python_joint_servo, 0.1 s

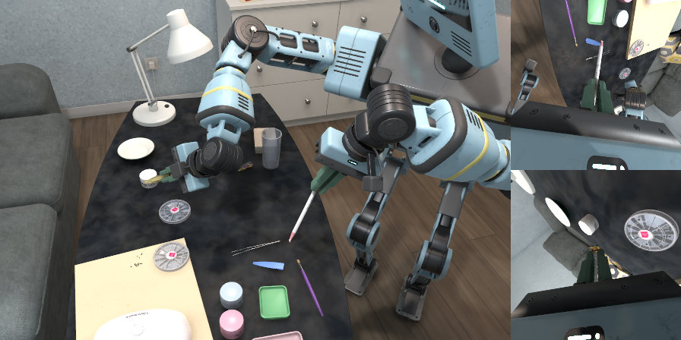R joints -22 136 33 89 -112 88 64, 586 -543 93, 5 -81 -58, 40 55 -73, 8. L joints 132 -7 -61 56 -93 91 89, 585 -141 244, 5 -45 -89, 41 -81 43, 6. Torso joints 241. Camera 1162 55 776, -66 -39 -64, -51 86 0
right.servo_j([-0.392, 2.381, 0.576, 1.548, -1.955, 1.532, 1.119])
right.gripper.move(0.008)
left.servo_j([2.300, -0.126, -1.061, 0.976, -1.616, 1.589, 1.547])
left.gripper.move(0.006)
torso.move(0.241)

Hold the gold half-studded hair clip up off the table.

right.servo_j([-0.336, 2.381, 0.544, 1.671, -1.984, 1.516, 0.832])
right.gripper.move(0.005)
left.servo_j([2.302, -0.128, -1.061, 0.974, -1.616, 1.589, 1.547])
left.gripper.move(0.000)
